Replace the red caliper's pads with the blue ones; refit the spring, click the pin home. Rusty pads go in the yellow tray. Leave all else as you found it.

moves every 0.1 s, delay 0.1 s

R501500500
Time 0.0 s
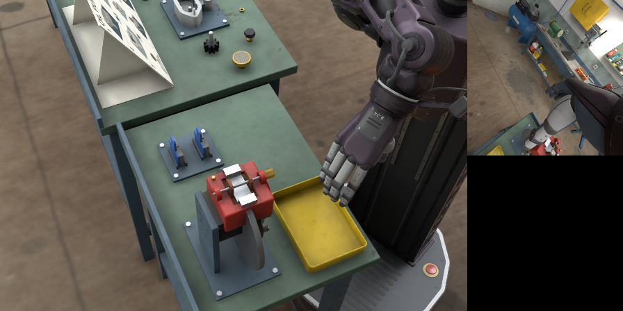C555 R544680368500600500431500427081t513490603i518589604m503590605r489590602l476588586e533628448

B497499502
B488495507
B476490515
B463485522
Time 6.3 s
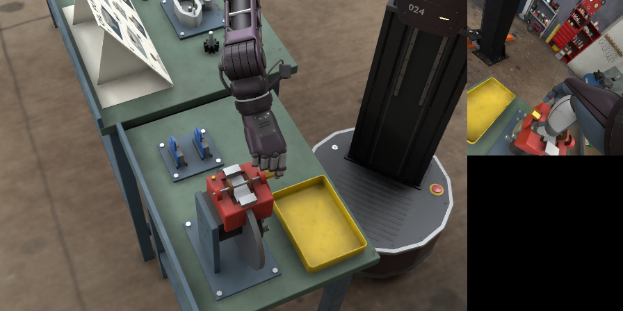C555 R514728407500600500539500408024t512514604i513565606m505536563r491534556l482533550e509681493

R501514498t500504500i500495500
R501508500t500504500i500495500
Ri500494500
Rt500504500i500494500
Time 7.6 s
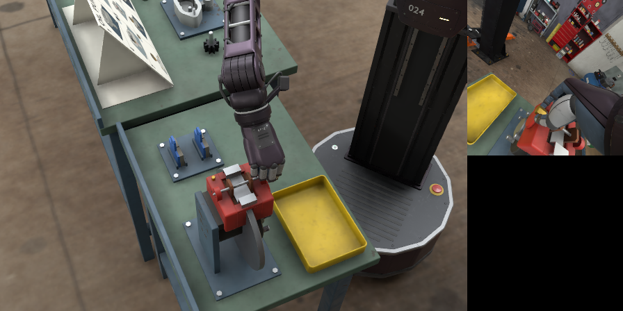C555 R514732406500600500539500408005t513526605i513551606m505536563r491534556l482533550e509683492

Rt505535479i509461474m500500497
Rt506538477i509461471l501500498
R502499501i509461472m500500497r500500498l501500498
R505499502r500500498
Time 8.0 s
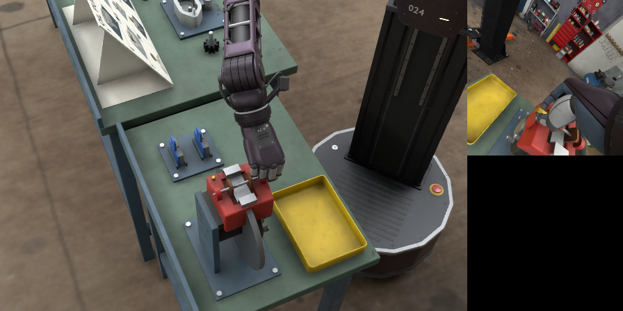C555 R514733406500600500539500408002t513528604i513548605m505537560r492534553l482533548e509683492

R508499504i509461471m500500497r500500498l500500498
R512499505i510460471r500500498l500500498
R516498506
R520498507t507534479i510458470m500500497r500500498l500500498
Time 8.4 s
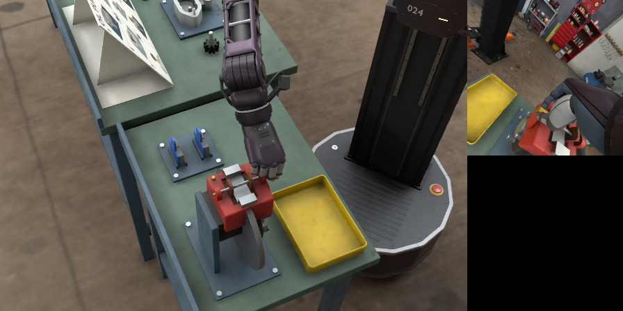C555 R515733407500600500538500408001t511530603i513550606m505537557r492534551l482533546e508681494

R523498508
R524499508
R523499508t508534480m500501498r500501498l500501499
R523499509
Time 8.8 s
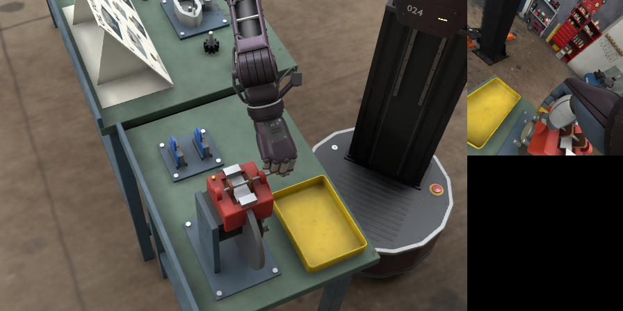C555 R521733410500600500538500408001t511530603i513550606m505537554r492534549l482533544e508679496

R523498509
R523498509
R521499508
R514499505e501494500
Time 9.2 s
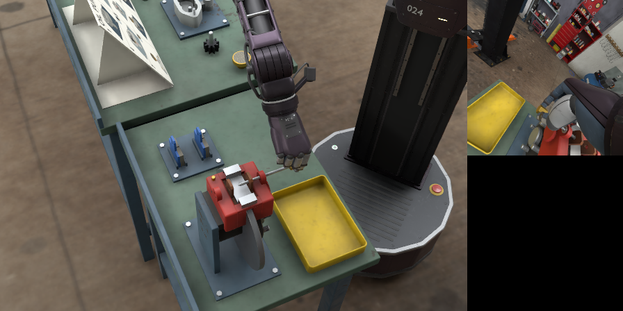C555 R529732413500600500539500408002t513530603i513550606m505538553r492534548l482534544e507677498

Re501496499
hold
hold
hold
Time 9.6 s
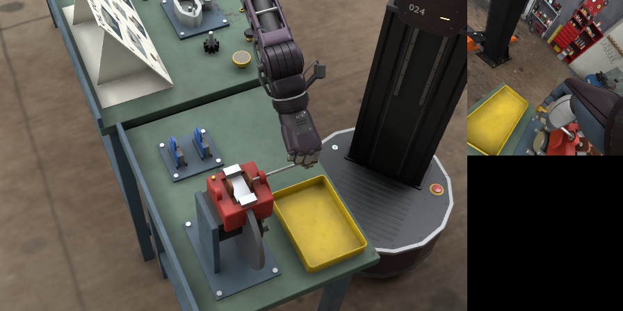C555 R531733413500600500539500408002t513530603i513550606m505538553r492534548l482534544e508676498

hold
R505500502t505529485i508464478m500500499r500501499l500501499
R508502503t503522490i506470484
R508504503t503517493i505474488
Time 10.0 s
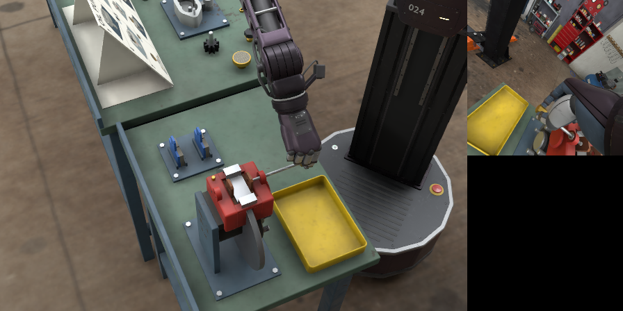C555 R531733414500600500539500408002t513530603i513550606m505538553r492535548l482535543e508676498

R505506502t502515495i504477490r500501500
R503507501t502514495i503481492
R502507501t502514496i503483493
R502504501t501514496i501485494
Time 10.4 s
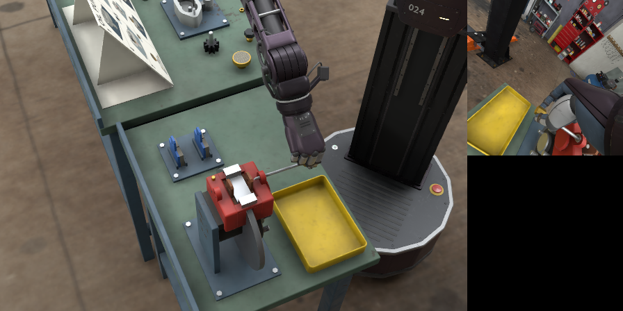C555 R533735414500600500539500408004t514526604i516548606m505538552r492536547l481535543e508677498

Rt500513496i499486494
Rt500512497i499487495
Ri502488496
Rt501509498i501491497
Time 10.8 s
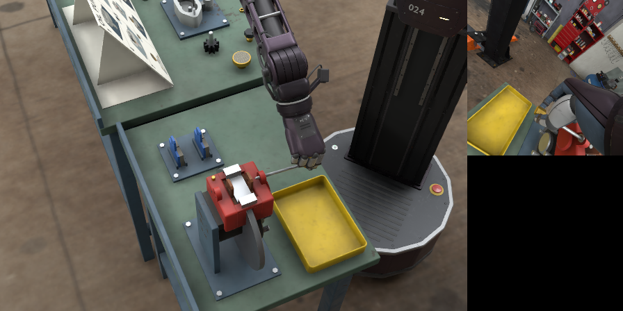C555 R533736414500600500539500408005t513525605i514548606m505538552r492536547l481535543e507677498

Rt501503499i501497499
Rt500499500i500501500
Rt500497500i500503500
Rt500495500i500505500
Rt500490499i499513499m500499504r500500501l501498502
Rt500494499i499511499m500499503r500498505l500499502
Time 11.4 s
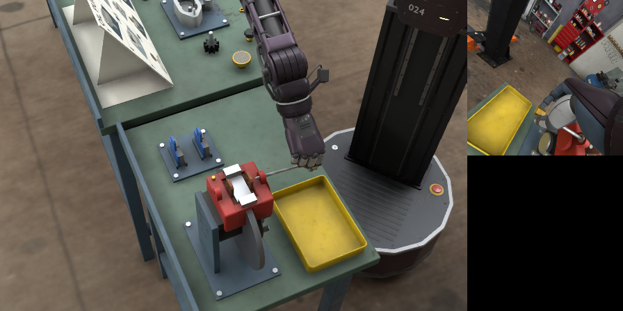C555 R533736414500600500539500408011t513521605i514552606m505538552r492536547l481535543e507677498

Rt500498500i499507500m500499507r500499504l500499504
Rm500499506l500499503
Rm500500505r500498503l501498503
Rm500500504r500498503l501499503
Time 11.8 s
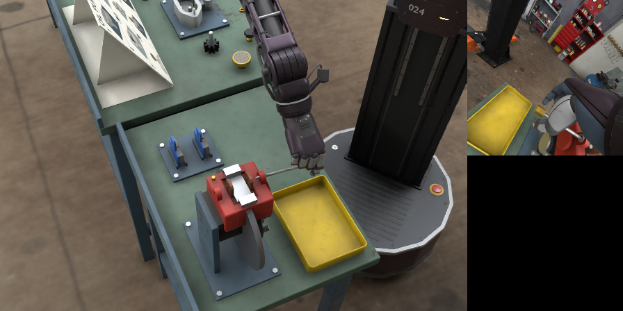C555 R533736414500600500539500408019t513517605i513561606m505536560r492535551l482533547e508677498

Rl500500503
R501498500
R501490500r500501501l500500501
R502482500
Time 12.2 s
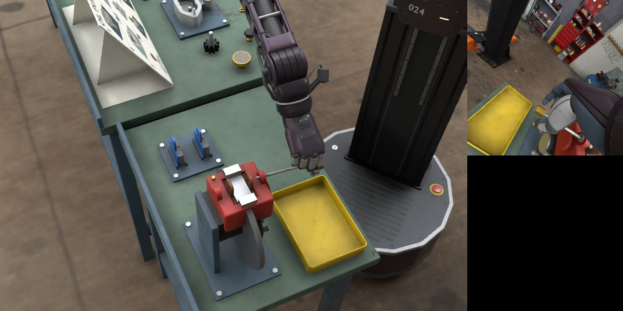C555 R533736414500600500539500408018t513518605i513561606m506536562r492533554l482533550e508677498

R502478501r500501501
R502480501
R501488501
R501495500
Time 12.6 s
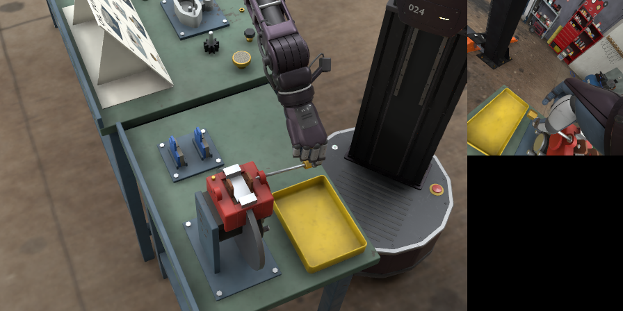C555 R533728414500600500539500408018t513518605i513561606m506536562r492534555l482533550e508674499

hold
hold
hold
Rt499497500i500504500m499500503
Rt499489501i502513501m499503517
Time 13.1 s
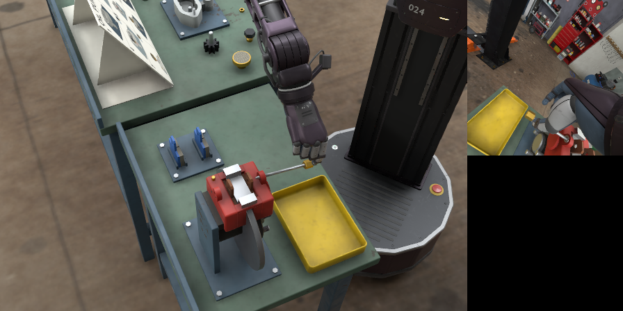C555 R533727414500600500539500408018t513518605i513561606m506536562r492534555l482533550e508674499

Rt499479500i505522500m498520535
Rt500475499i504521499m499547539
Rt500481498i505516498m501546526
Rm502534509
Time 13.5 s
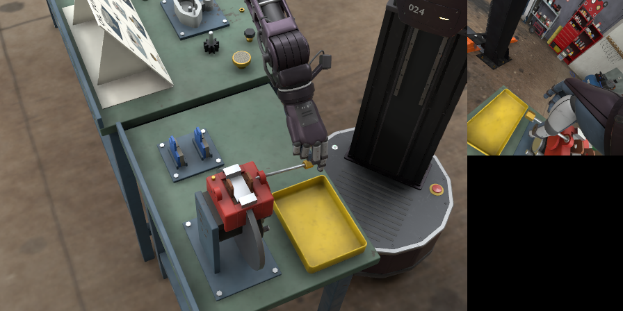C555 R533727414500600500539500408065t512496605i517583606m503563603r492534555l482533550e508674499

Rm502517500
hold
R500498500t500504501i501495500m500494499
R491493499t500516501i501488500m500489500
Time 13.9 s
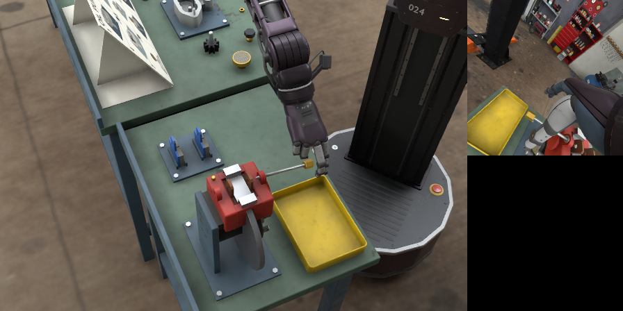C555 R533727414500600500539500408081t512490603i519587605m506589605r492534555l482533550e508674499

R479487497m500488500
R461486494t500512500m500488500
R447488491i500493499m500493500e500510494
R438492490t500505500i500495500m500495500e504510487
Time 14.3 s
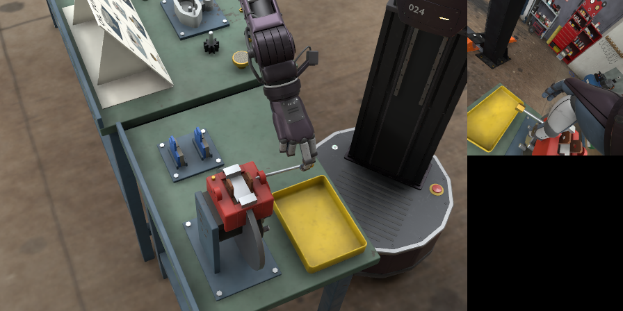C555 R521723412500600500539500408056t512506605i520575605m505574605r492534555l482533550e507677498

R442496490t500502500i500499500m500499500
R457502493t500507500i500499500m500497500
R473507496t501500500m500499500
R488506498t500504500i500496500m500498500
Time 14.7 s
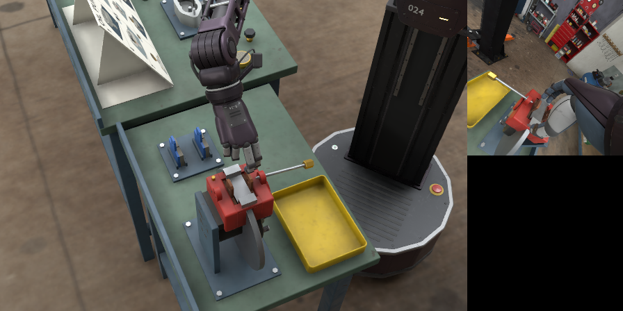C555 R499722409501600500539500408048t512510605i520571605m505570605r492534555l482533550e510681491

Rt500499500i500498500
R501499500
hold
hold
hold
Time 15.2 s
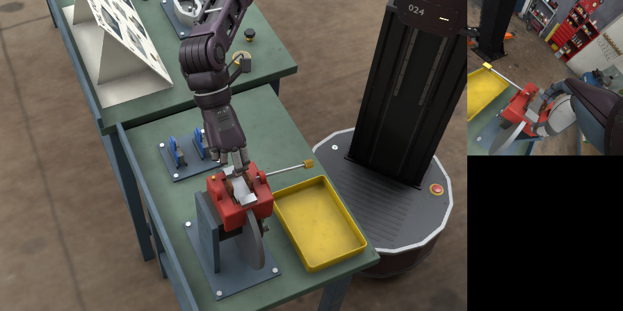C555 R497723409500600500539500408046t513510605i520569605m505569605r492534555l482533550e511682490

R501507501t500505500i500495500m500495500
R501514501
R500517501i500495500m500495500
R501516501t500504500i500495500m500495500
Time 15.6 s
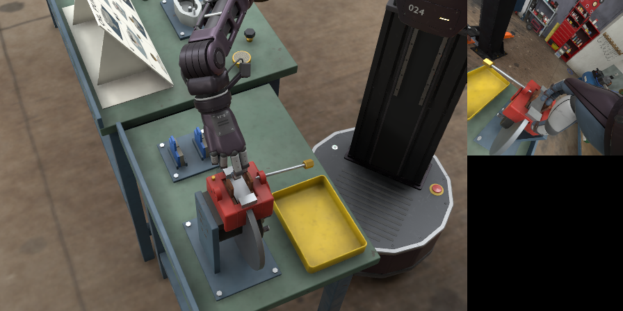C555 R497728409500600500539500408038t513514605i520564605m505565605r492534555l482533550e510685490

R501512501t500504500i500495500m500495500
R502509501t500504500i500495500m500495500
R502505500t500504500i500495500m500495500
Rt500504500i500495500m500495500
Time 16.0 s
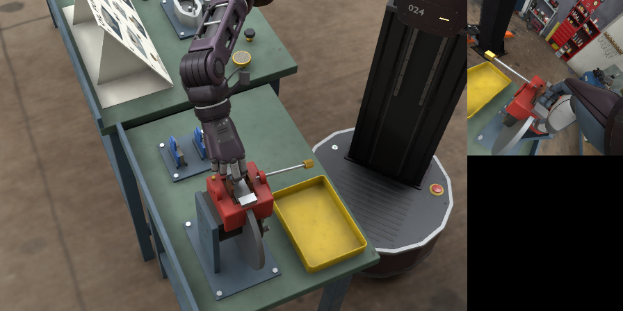C555 R497733409500600500539500408028t513518605i520558605m505559605r492534555l482533550e510687491

Rt500504500i500495500m500495500
Rt500505500i500495500m500495500
Rt500505500i500495500m500495500
Rt500505500i500495500m500495500
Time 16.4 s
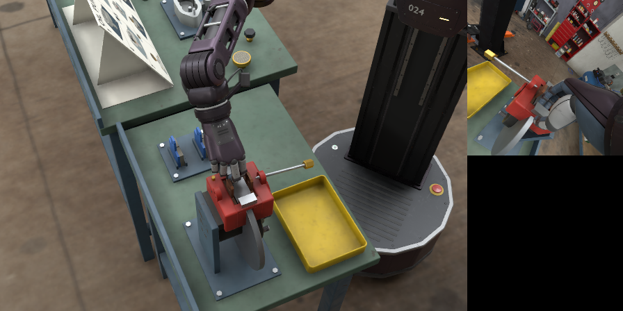C555 R497733409500600500539500408017t513523605i520553605m505553605r492534555l482533550e510687490

Rt500505500i500495500m500495500
Rt500501500i500499500m500499500
Rt500505498i499497498m500497498
Rt501510497i499495498m500495497r500500498l500500498
Rt501511496i499494498l501500498
Rm499494498r500500497
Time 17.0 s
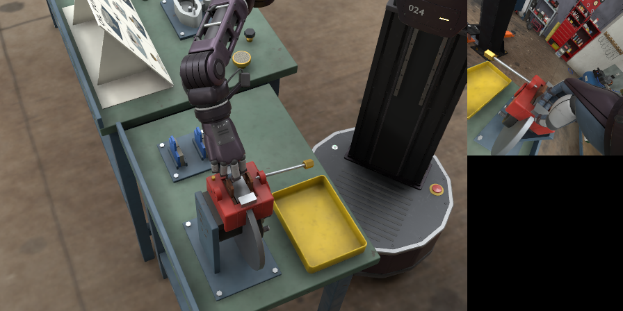C555 R497733409500600500539500408012t513526604i520551605m506551605r492534553l482533548e510687490

R501499501l501501498
Rr500500498
R501493501r500500498l500500498
R502482501
R501470503t501509498m500494497r500500498l500500498
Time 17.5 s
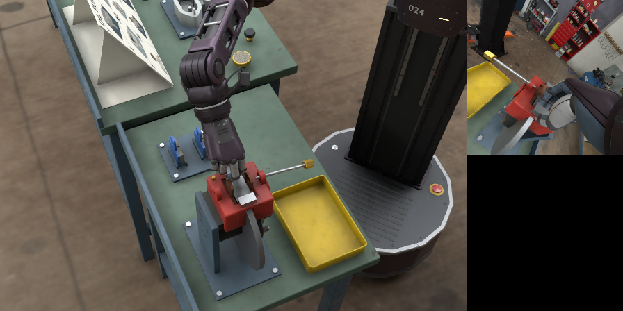C555 R496730409500600500539500408012t513526604i520551606m505551606r492534551l482533546e510686490

R501463507500501500500e500479505
R501470518500504500500r500500498l500500498
R503485535500508501500
R506502549500511500500
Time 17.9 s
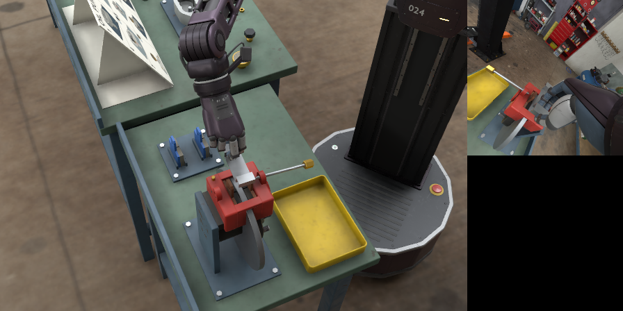C555 R497719416499600500533501406012t513526604i520551605m505551605r492534549l482533544e506678501

R511517554500512500500m500495498r499501499l500501499
R516529553500513500500e486502562
R518536549500513499500
R518540546500513499500
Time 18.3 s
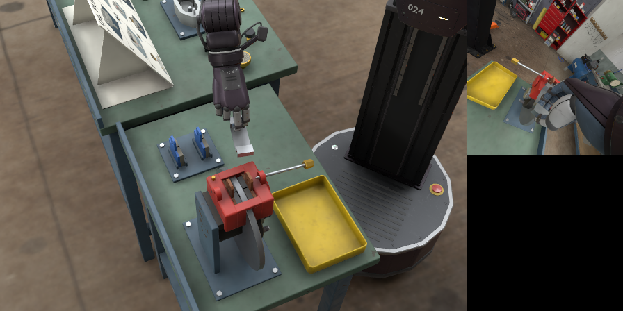C555 R501730438499600500515500401012t513526604i520551605m505551605r491534548l482534543e500679526

R515544545500513499500r500501499l500501500
R513546544500513499500
R510548542501513499500
R508548540501513500500
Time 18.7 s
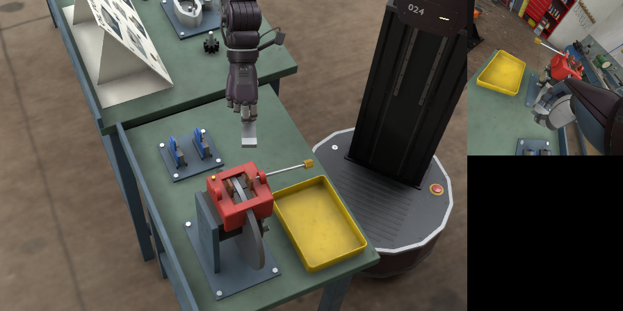C555 R506749457500600500496500400012t513526604i520551605m505551605r491535547l482535543e499688544

R505549538500513500500
R502551537500513500500
R499551535500513500500
R497549532500513501500
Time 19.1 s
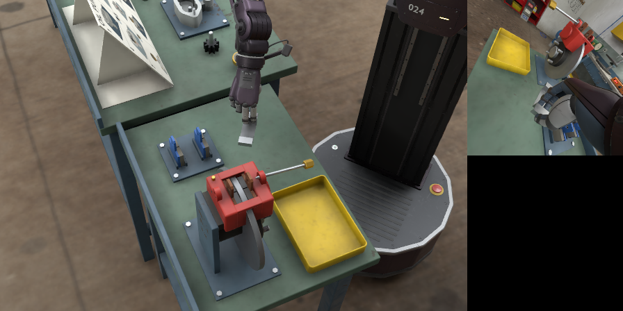C555 R507768471500600500479500402012t513526604i520551605m505551605r491535547l482535543e501694552

R495544528500512501500
R495538522500509500500
R496531513500505500500
R498523505500503500500
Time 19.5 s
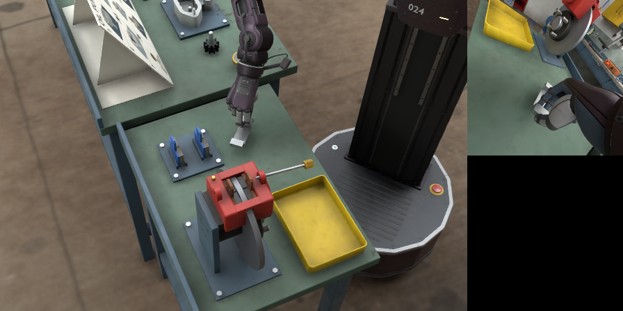C555 R505787482500600500464500407012t513526604i520551605m505551605r491535547l482535543e502700554

R500511501
hold
hold
Rt500507498i499496499m500497499
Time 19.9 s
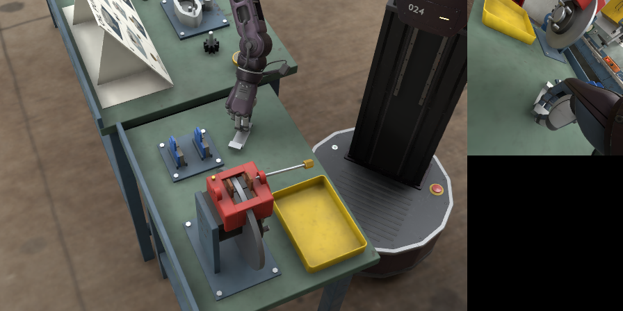C555 R505790482500600500463500407012t513526604i520550605m505551605r491535547l482535543e502701553

Rt500502500i500499500m500499500
R500500499t500498500i500502500m500502500
Rt500496500i500504500m500504500
Rt500494500i500508500m500508500r500500501l500500501
Rt500494500i500508500m500508500r500500503
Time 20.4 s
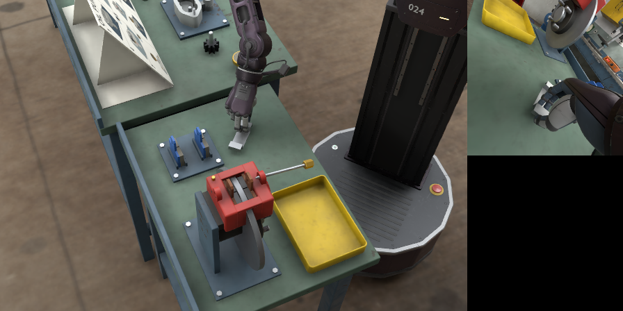C555 R505790482500600500463500407020t513522605i520554605m506555605r491535547l482535543e502701553

Rt500497500i500505500m500505500r500499503l500498504
Rr500499506l500499503
Rr500499504l501498503
Rr500499504l501499503
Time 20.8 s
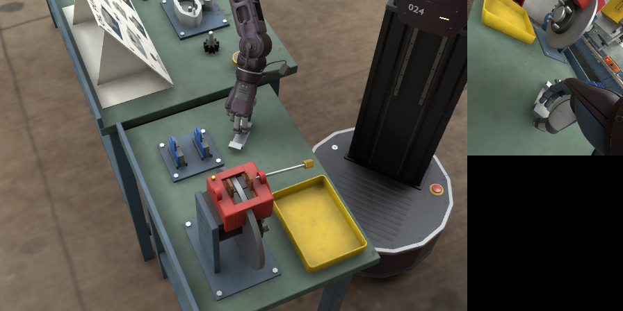C555 R505790482500600500463500407028t513519605i520559605m506559605r492534553l482534547e502701553

Rr500500502
Rr500500502
R501496500l500500501
R501486499l500500501
R502474493500502501500
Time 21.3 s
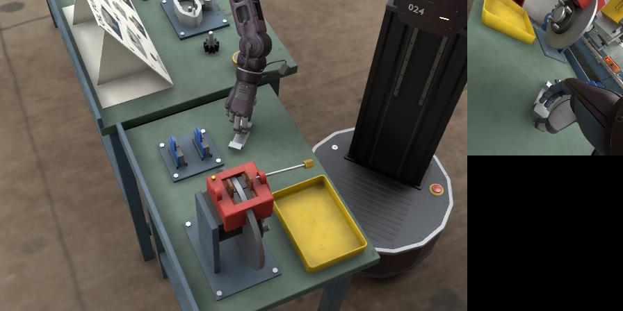C555 R505790482500600500463500407028t513519605i520559605m506559605r492534555l482533549e502701553

R504464479500506501500
R505458466500510500500
R503456457500512500500
R501456454500513500500
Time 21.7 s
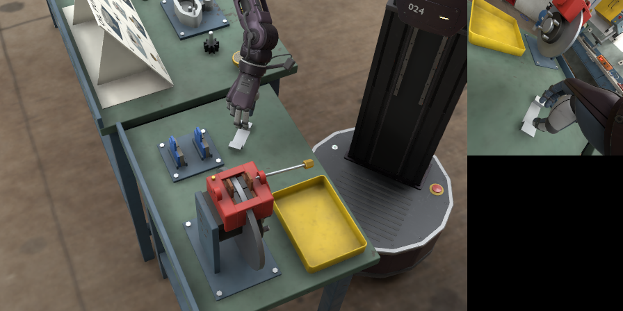C555 R506774472500600500453499412028t513519605i520559605m506559605r492534556l482533550e500697549

R499458454500513500500
R498458453500513500500
R497459453500513500500e499483453
R496459452500513500500e502480450
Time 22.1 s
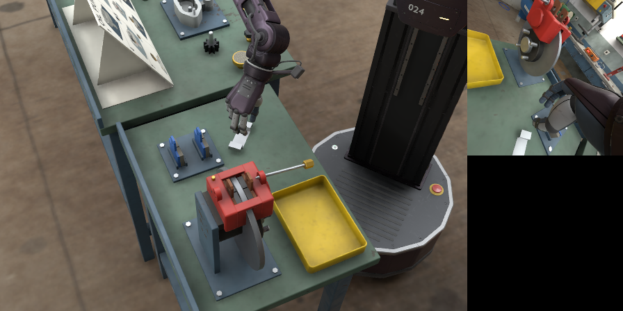C555 R505756453500600500438500422028t513519605i520559605m506559605r492534556l482533550e498692531

R495460451500513501500e505481452
R494461451500513501500e509482452
R494461451500513500500e515472451
R494462451500513500500e521465451
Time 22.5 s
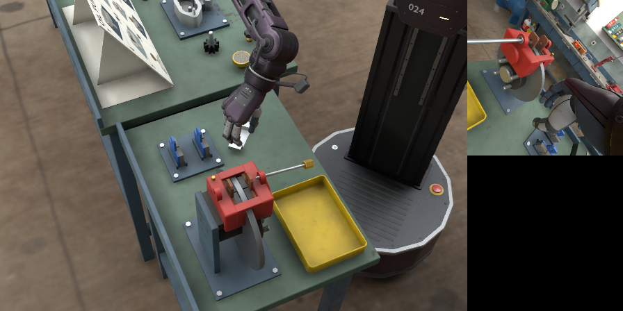C555 R502740432500600500424500435028t513519605i520559605m506559605r492534556l482533550e502682510

R494462450499513501500e527467449
R493464450499513501500e532474450
R492467450500512501500
R492474455500511501500e538495451
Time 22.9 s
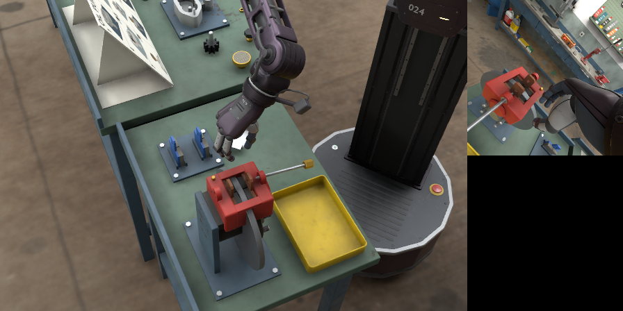C555 R499724411501600500413501451028t513519605i520559605m506559605r492534556l482533550e515672488

R495489468499508501500e530501463
R497498480499505501500e521505476
R498502492
hold
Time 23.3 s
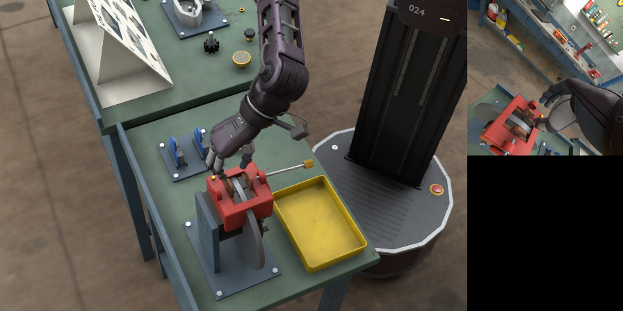C555 R497720399500600500408500460028t513519605i520559605m506559605r492534556l482533550e525673476

hold
hold
hold
hold
hold
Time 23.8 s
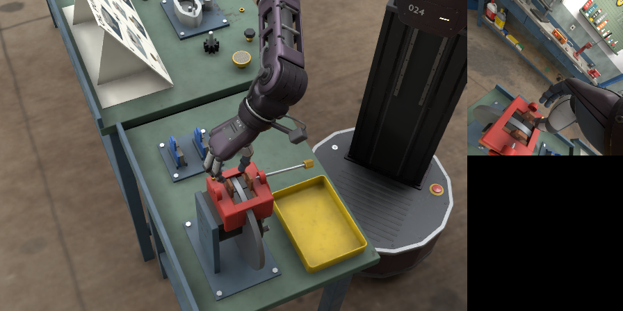C555 R496720399500600500408500460028t513519605i520559605m506559605r492534556l482533550e525673476

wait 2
R501507500t500505500i500494500m500494500
R501514500
R500517500t500505500i500494500
R500516500t500505500i500494500m500494500
